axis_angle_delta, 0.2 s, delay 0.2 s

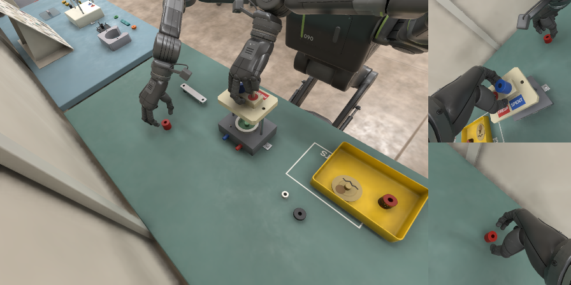R 636 -233 54, 0 0 -100, 100 -1 0, 46, tips 15 16 124, 24 77 125, 6 77 125, -10 41 66, -21 39 59. L 470 -2 178, 0 11 -99, -100 1 0, 32, tips 15 -24 124, 24 -71 125, 7 -71 125, -10 -43 56, -22 -41 51. Base. Camera 795 287 606, -31 -47 -83, -71 69 -13

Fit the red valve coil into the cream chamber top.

right position: 0.0 0.0 0.0; gripper: 3.8; thumb: 0.0 0.6 0.0; index: 0.0 -0.4 0.0; middle: 0.0 -0.3 0.0; ring: 0.0 0.0 0.0; little: 0.0 0.0 0.0
left position: 0.0 0.0 -0.8; rotation: -0.77 -0.64 -0.01 0.9; gripper: 1.8; thumb: 0.3 -2.9 -0.9; index: -0.2 1.6 -0.4; middle: -0.1 1.4 -0.5; ring: 0.0 0.0 0.0; little: 0.0 0.0 0.0
base: 0.0 0.0 0.0
